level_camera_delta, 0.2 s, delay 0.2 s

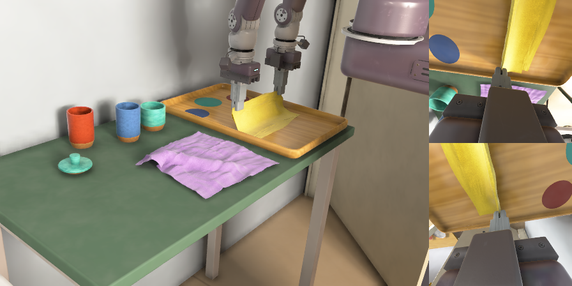R 222 407 1311, 0 100 -1, -77 1 64, 2. L 87 406 1147, 1 100 0, 77 -1 -64, 2. Base. Camera 480, 3 41 91, 100 -6 0

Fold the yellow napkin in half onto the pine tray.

R454530539501500501502 L453530539501500501498 B500500500
